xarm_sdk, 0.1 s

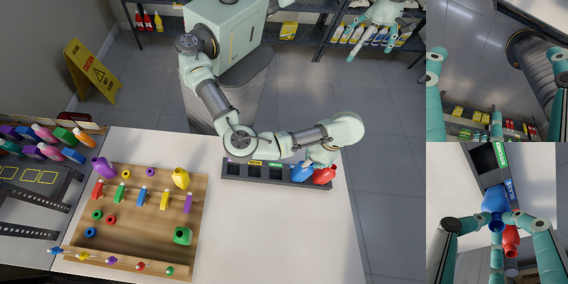R 566 -133 170, 0 0 -100, 21 98 0, 19, tips 0 -17 146, 14 8 145, -16 9 146. L 451 201 416, 0 0 -100, 0 -100 0, 142, tips 0 82 147, 71 -41 147, -71 -41 147. Base. Camera 526 -591 879, -34 34 -88, 72 69 -1
right.set_servo_cartesian([566.2, -133.3, 170.0, -179.9, 0.0, 167.9])
right.set_gripper_position(112)
right.move_thumb(0.0, -17.2, 145.7)
right.move_index(14.2, 8.3, 145.4)
right.move_middle(-16.2, 8.9, 145.6)
left.set_servo_cartesian([451.1, 200.7, 415.8, -180.0, 0.1, 0.0])
left.set_gripper_position(850)
left.move_thumb(0.0, 82.0, 146.6)
left.move_index(71.1, -41.1, 146.5)
left.move_middle(-71.1, -41.0, 146.5)
base.move(0.0, 0.0, 0.0)

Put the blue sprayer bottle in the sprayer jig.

right.set_servo_cartesian([566.3, -134.1, 154.6, -179.9, 0.0, 167.8])
right.set_gripper_position(25)
right.move_thumb(0.0, -10.0, 142.5)
right.move_index(3.4, 3.9, 140.4)
right.move_middle(-5.4, 2.8, 140.3)
left.set_servo_cartesian([450.9, 200.4, 415.9, -180.0, 0.0, 0.0])
